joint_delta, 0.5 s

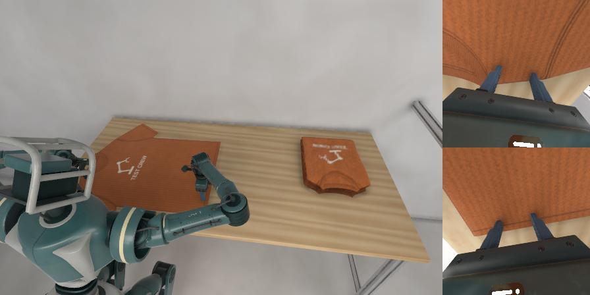R joints 119 72 -124 115 -84 82 -53, 393 -346 819, 0 0 -100, 100 4 0, 60. L joints 119 64 -124 124 -83 78 -33, 369 272 819, -1 0 -100, -100 -3 1, 60. Torso joints 252. Base. Camera -308 -576 1751, 73 15 -67, 17 -99 -4

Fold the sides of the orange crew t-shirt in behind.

R493499498499495493500500 L494499498500494494502500 B500500500
